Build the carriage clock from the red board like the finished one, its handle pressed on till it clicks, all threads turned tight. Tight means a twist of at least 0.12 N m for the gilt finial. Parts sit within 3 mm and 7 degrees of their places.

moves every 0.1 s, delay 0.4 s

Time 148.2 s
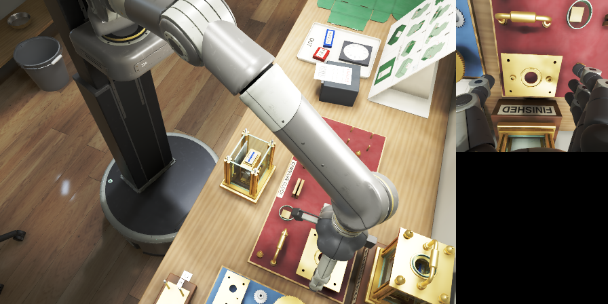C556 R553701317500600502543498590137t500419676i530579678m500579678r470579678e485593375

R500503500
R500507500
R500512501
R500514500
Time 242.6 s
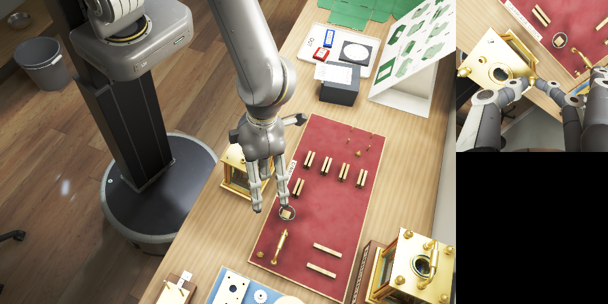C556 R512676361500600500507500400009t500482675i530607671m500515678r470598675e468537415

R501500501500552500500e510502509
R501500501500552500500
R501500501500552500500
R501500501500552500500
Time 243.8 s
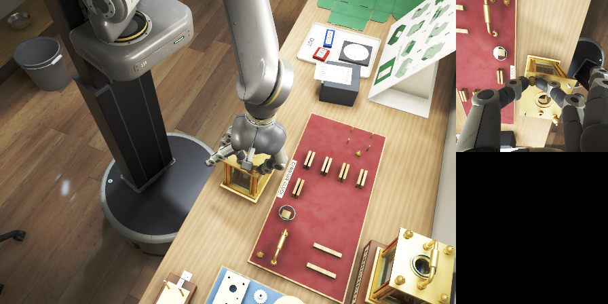C556 R512676361501600500408500538012t500482676i530607671m500517679r470594676e481540427

R499500499500449500500m500502500
R500500500500448500500t500499500i500509494r500513494
R500500500500448500500i500513491r500516491
R500499500500449500500i500512491r500520488
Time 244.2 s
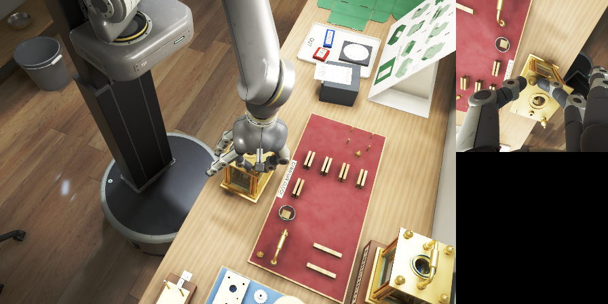C556 R513676361500600500400500493019t500478675i530607671m500521678r470595675e478539424

R500499500500449500500r500518488
R500500500500449500500i500505496r500513490
R500500500500449500500i500505496r500508494
R500500500500449500500i500505496
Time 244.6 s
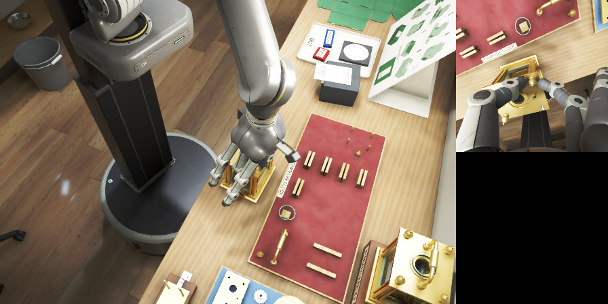C556 R513676361500600500436500423021t500477675i530617663m500522678r470610668e473537419

R499500500500449500500i500504497r500502498
R499500500500449500500
R500500500501449500500r500501499
R500500500501448500500r500505496
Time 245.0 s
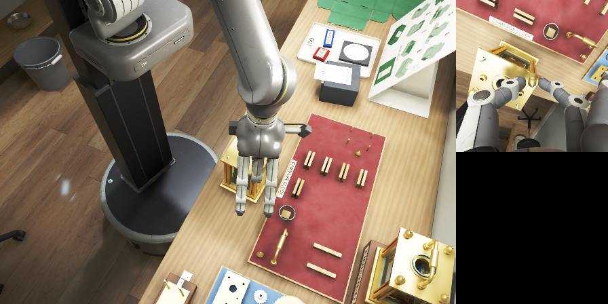C556 R513676361500600500510500400021t500477675i530622660m500522678r470624657e468537415

R500500500500449500500r500505496
R500500500500449500500r500502498
R500500500500449500500
R500500500500449500500r500500499
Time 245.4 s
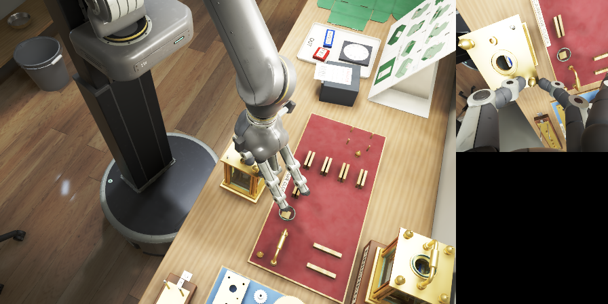C556 R513676361500600500572500430021t500477675i530624658m500522678r470621660e464537411

R499500500500449500500
R499500500500459500500t500504500m500495500r500503497
R500500500500476500500
R501500500500490500500t500504501
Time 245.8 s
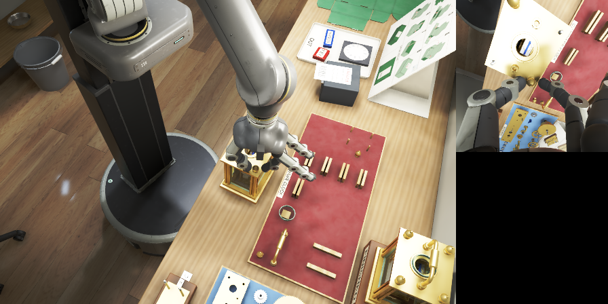C556 R513676361500600500599500513021t500477675i530624658m500522678r470622659e459537406

Rt500504501m500495500
R500500500t500499500m500495500
Rm500495500
Rt500507497i500499500m500490496r500502498
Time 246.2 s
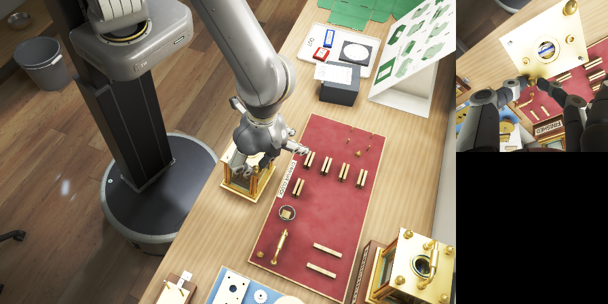C556 R513676361500600500585500553014t500480676i530624658m500517678r470621660e456538403

R500500500500512500500t500515494i500496503m500481491r500499501
R499500500500533500500t500521492i500493506m500473486r500495504
R500500500500548500500i500493505r500493506
R500500500500552500500t500519492i500494504m500473486r500492506
R500500501500552500500i500495504r500492506
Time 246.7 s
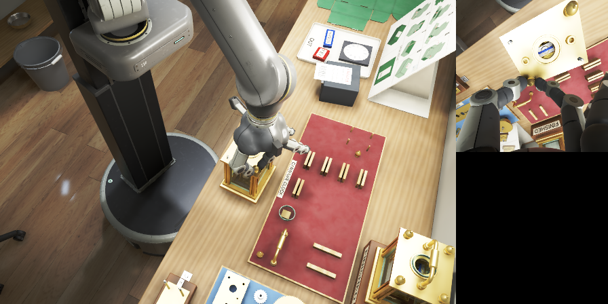C556 R513676361500600500589500546010t500481675i530620661m500514678r470620661e457537404

R500500501500552499500i500492505r500493505
R500500501500552499500i500492505
R500500501501552500500i500495503r500498501
R500501501501552500500i500495503
